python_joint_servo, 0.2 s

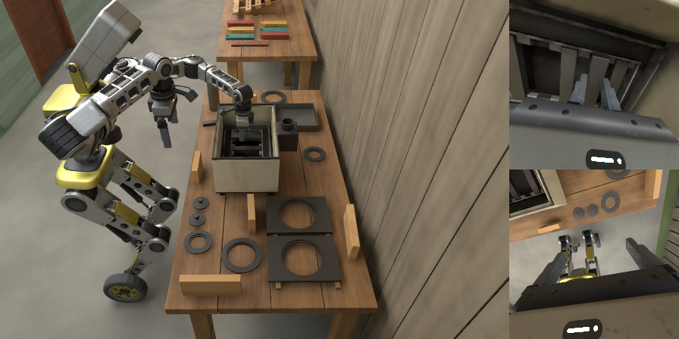R joints 153 49 -118 107 -47 101 -128, 337 -222 420, 0 0 -100, 0 -100 0, 110. L joints 85 22 -88 69 -94 91 47, 533 130 133, -5 4 -100, 0 100 4, 26. Torso joints 307. Base. Camera 590 -1090 1065, 0 73 -68, 100 0 -1
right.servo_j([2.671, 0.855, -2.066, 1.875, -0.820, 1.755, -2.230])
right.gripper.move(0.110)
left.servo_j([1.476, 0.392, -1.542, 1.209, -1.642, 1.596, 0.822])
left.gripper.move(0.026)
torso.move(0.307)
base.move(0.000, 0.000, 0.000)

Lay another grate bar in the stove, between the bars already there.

right.servo_j([2.672, 0.856, -2.066, 1.876, -0.820, 1.755, -2.230])
left.servo_j([1.474, 0.381, -1.555, 1.202, -1.663, 1.590, 0.829])
left.gripper.move(0.000)
